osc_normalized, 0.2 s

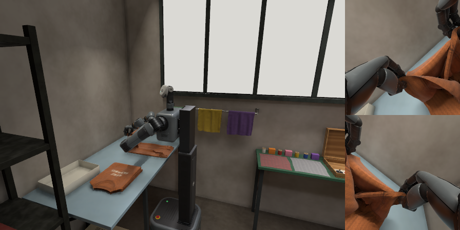R 537 -257 993, 29 1 -96, 96 5 29, 1, tips 18 42 121, 25 59 124, 6 59 124, -13 55 121. L 535 -53 994, 30 1 -95, -95 12 -30, 0, tips 17 -42 122, 25 -58 125, 6 -58 124, -13 -52 121. Base. Camera -543 1497 1680, 35 -90 -26, -93 -36 -1

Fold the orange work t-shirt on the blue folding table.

[0.000, 0.000, 0.000, 0.000, 0.000, 0.000, 1.00, 0.000, 0.000, 0.000, 0.000, 0.000, 0.000, 0.000, 0.000, 0.000, 0.000, 0.000, 0.000, 0.000, 0.000, 0.000, 0.000, 0.000, 0.000, 1.00, 0.000, 0.000, 0.000, 0.000, 0.000, 0.000, 0.000, 0.000, 0.000, 0.000, 0.000, 0.000, -0.318, 0.000, 0.000]
